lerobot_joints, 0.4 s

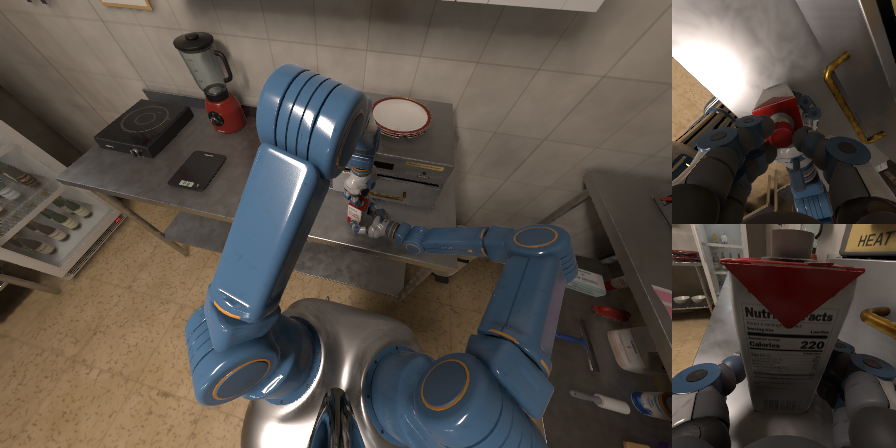R joints 31 80 26 97 78 35 -88, 507 43 43, 33 92 -21, 94 -34 0, 50, tips 0 -38 116, 16 35 117, -15 35 117. L joints -38 50 -35 96 12 41 149, 511 54 163, 6 -4 -100, 82 -57 7, 15, tips 0 20 116, 15 -18 118, -15 -18 118. Torso joints 310. Camera 47 17 729, 51 13 -85, 25 -97 0
{"right_j1.pos": 31.2, "right_j2.pos": 79.5, "right_j3.pos": 25.6, "right_j4.pos": 97.0, "right_j5.pos": 78.4, "right_j6.pos": 35.0, "right_j7.pos": -87.6, "right_grip.pos": 43, "right_thumb_x.pos": 0.0, "right_thumb_y.pos": -37.6, "right_thumb_z.pos": 115.6, "right_index_x.pos": 15.6, "right_index_y.pos": 34.7, "right_index_z.pos": 117.3, "right_middle_x.pos": -14.9, "right_middle_y.pos": 34.9, "right_middle_z.pos": 117.3, "left_j1.pos": -38.1, "left_j2.pos": 50.5, "left_j3.pos": -34.6, "left_j4.pos": 95.6, "left_j5.pos": 12.3, "left_j6.pos": 41.4, "left_j7.pos": 149.5, "left_grip.pos": 13, "left_thumb_x.pos": 0.0, "left_thumb_y.pos": 20.0, "left_thumb_z.pos": 116.3, "left_index_x.pos": 15.3, "left_index_y.pos": -17.7, "left_index_z.pos": 117.6, "left_middle_x.pos": -15.3, "left_middle_y.pos": -18.1, "left_middle_z.pos": 118.0, "t1.pos": 309.9}

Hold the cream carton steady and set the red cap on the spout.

{"right_j1.pos": 31.1, "right_j2.pos": 79.6, "right_j3.pos": 25.5, "right_j4.pos": 97.0, "right_j5.pos": 78.4, "right_j6.pos": 35.0, "right_j7.pos": -87.5, "right_grip.pos": 30, "right_thumb_x.pos": 0.0, "right_thumb_y.pos": -29.2, "right_thumb_z.pos": 113.3, "right_index_x.pos": 15.1, "right_index_y.pos": 27.2, "right_index_z.pos": 115.5, "right_middle_x.pos": -15.4, "right_middle_y.pos": 27.4, "right_middle_z.pos": 115.5, "left_j1.pos": -37.5, "left_j2.pos": 51.3, "left_j3.pos": -34.2, "left_j4.pos": 95.8, "left_j5.pos": 12.7, "left_j6.pos": 40.3, "left_j7.pos": 149.2, "left_grip.pos": 5, "left_thumb_x.pos": 0.0, "left_thumb_y.pos": 15.6, "left_thumb_z.pos": 115.2, "left_index_x.pos": 15.2, "left_index_y.pos": -13.6, "left_index_z.pos": 116.1, "left_middle_x.pos": -15.2, "left_middle_y.pos": -13.8, "left_middle_z.pos": 116.0, "t1.pos": 309.9}
